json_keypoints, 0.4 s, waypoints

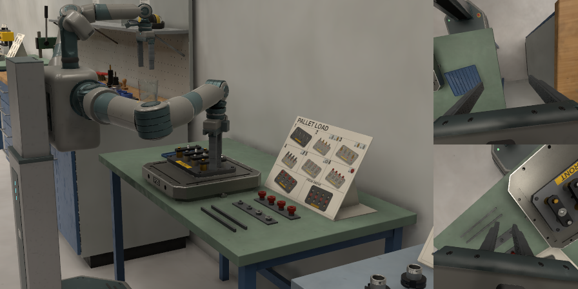R 403 -499 151, -1 1 -100, 73 68 0, 36. L 540 467 394, 0 0 -100, 0 100 0, 128. Base. Camera -513 -2217 703, 46 86 -24, 88 -47 0
{"right": {"points": [403.7, -500.7, 271.4, 382.5, -518.4, 151.3, 423.6, -480.2, 151.5]}, "left": {"points": [540.3, 467.5, 514.0, 540.2, 541.3, 393.9, 540.3, 393.3, 394.1]}, "base": [0.0, 0.0, 0.000]}

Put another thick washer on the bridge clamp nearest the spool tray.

{"right": {"points": [483.4, -646.5, 193.7, 457.8, -660.9, 73.6, 508.5, -630.4, 73.7]}, "left": {"points": [540.5, 467.1, 514.0, 540.3, 541.1, 394.0, 540.4, 393.1, 394.0]}}
